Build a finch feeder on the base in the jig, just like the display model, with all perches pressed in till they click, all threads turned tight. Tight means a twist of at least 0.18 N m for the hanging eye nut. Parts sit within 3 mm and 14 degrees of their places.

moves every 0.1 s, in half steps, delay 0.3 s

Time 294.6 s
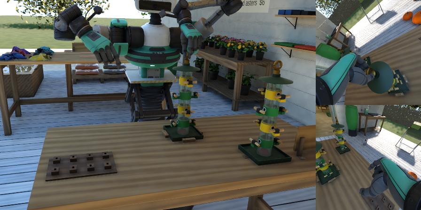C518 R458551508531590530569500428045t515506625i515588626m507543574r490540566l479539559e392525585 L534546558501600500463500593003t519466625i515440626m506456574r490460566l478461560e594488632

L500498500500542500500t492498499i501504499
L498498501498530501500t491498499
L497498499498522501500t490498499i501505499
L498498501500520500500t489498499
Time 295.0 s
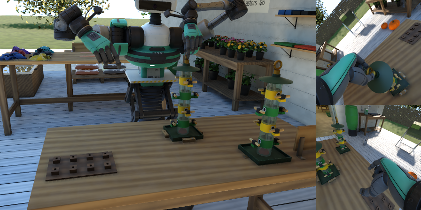C518 R458551508531590530569500428045t515506625i515588626m507543574r490540566l479539559e392525585 L534546558501600501497499600003t520465624i515439626m506456574r490460566l478461560e601494635

L500500500500492500500t488498499i501506499
L500500500500486500500t487497499
Lt487497498
Lt488497498i501506498
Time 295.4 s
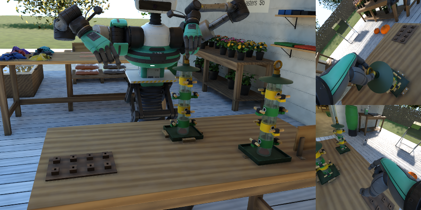C518 R458551508531590530569500428045t515506625i515588626m507543574r490540566l479539559e392525585 L534546558500600500505500600002t519466625i515440626m506456574r490460566l478461560e603496635

Lt487497498
L500500500500506500500i501507498
L498500501501518502500t486496497
L499500503501520502500
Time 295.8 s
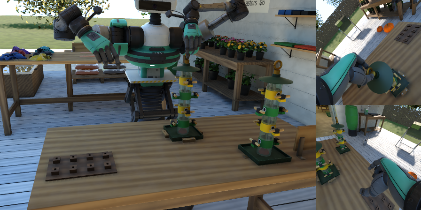C518 R458551508531590530569500428045t515506625i515588626m507543574r490540566l479539559e392525585 L534546558501600500501500600002t517466625i516441626m506456574r490460566l478461560e602496635

hold
L500498500500506500500i501508498
Lt486496498
hold
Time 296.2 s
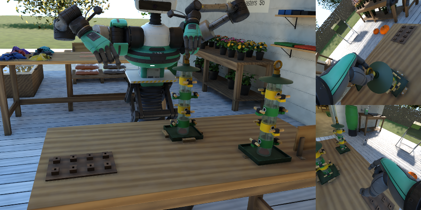C518 R458551508531590530569500428045t515506625i515588626m507543574r490540566l479539559e392525585 L534546558500600500510500599002t517465624i515440626m506456574r490460566l478461560e604498635

Lt485496497i501508497
hold
L500500500500498500500t485498497i502507497
L499500503500478500500t485504497i501500497
